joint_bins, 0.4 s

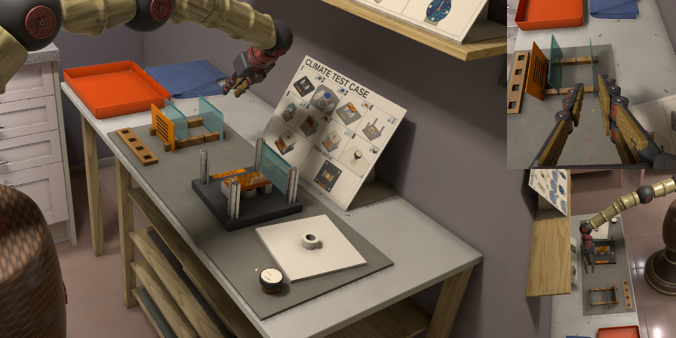R joints -19 52 30 33 -132 -61 -97, 779 449 203, -4 67 -74, 100 5 -1, 23. Torso joints 299. Camera 86 -856 836, 44 73 -52, 88 -48 7

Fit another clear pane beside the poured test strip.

108 169 98 103 122 131 153 44 128
